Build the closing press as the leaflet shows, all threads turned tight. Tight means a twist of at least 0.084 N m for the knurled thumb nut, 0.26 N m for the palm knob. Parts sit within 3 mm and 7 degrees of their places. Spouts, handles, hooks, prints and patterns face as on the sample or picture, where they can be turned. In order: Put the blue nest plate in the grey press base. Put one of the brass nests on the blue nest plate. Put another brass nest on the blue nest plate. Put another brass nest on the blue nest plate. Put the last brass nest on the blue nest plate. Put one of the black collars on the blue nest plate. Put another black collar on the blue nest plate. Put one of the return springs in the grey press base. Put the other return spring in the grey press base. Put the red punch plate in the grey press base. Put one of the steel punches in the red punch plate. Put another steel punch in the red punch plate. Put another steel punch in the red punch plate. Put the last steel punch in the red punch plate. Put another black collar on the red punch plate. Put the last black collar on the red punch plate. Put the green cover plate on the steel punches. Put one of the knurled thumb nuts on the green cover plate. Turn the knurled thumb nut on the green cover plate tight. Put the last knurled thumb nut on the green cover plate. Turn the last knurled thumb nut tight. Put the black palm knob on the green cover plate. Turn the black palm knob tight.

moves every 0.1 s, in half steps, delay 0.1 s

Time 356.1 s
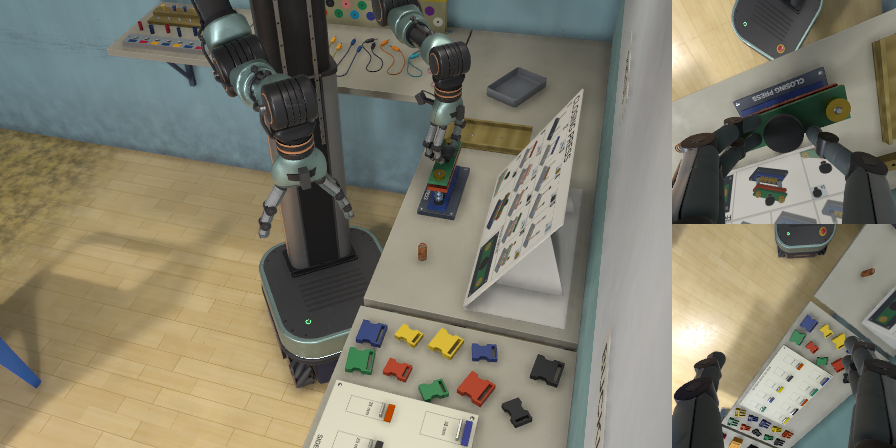C543 R470694466500600500595500532126t500425646i512574647m488574647e441658537 L544742572500600500561500579049t500534646i512468646m488468647e519685648

L497500501498394499500
L500500500498398499500
L500498500500396500500
L500498500500396500500
L499498502500404500500
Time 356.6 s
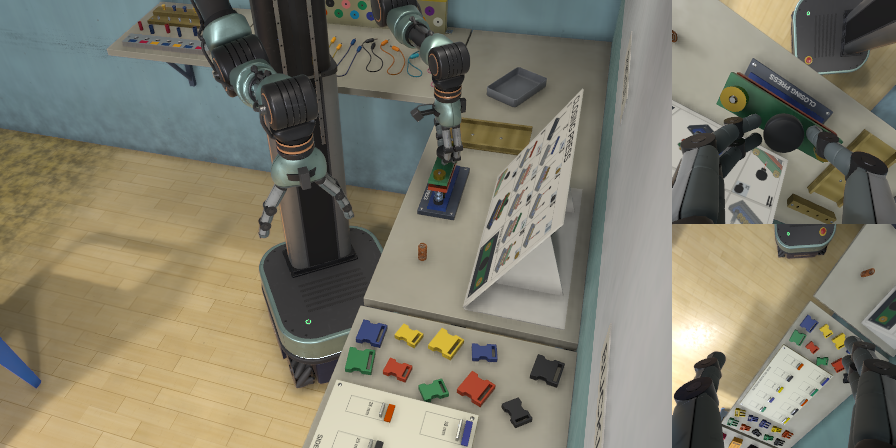C543 R470694466500600500595500532126t500425646i512574647m488574647e441658537 L544742572500600500472500596049t500534646i512468646m488468647e519685647

L499498502498436499500
L499498502
L499498502500496500500
hold
hold
